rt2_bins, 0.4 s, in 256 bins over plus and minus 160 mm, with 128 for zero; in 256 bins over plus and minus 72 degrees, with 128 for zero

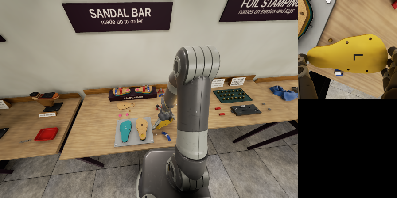R 430 22 906, 0 0 -100, 55 -83 0, 152, tips 0 -109 166, 30 104 169, 0 109 166, -30 104 170. Base. Camera 17 155 1702, 65 -1 -76, -1 -100 0

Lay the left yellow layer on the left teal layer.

0 128 205 128 128 128 153 0 128 128 128 128 128 128 128 127 129 128 128 128 128 128 128
